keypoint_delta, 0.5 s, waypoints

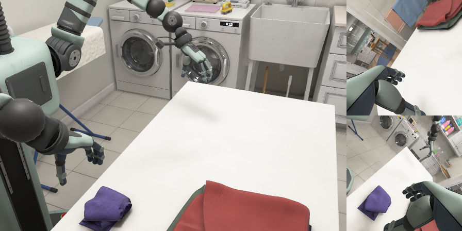R -205 436 521, -1 100 1, 53 0 85, 69, tips 12 -2 105, 18 80 105, 4 80 106, -11 81 102. L 71 444 1016, 0 100 1, -85 0 53, 79, tips 12 6 104, 18 -85 105, 3 -85 106, -11 -85 102. Base. Camera 640, 0 51 86, 100 1 0

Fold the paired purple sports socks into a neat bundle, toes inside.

R501494502491499489504501508t500491499i500509499m500510500r500509500 L500500500496500502504500498t500504499i500496499m500496500r500496500 B500500500
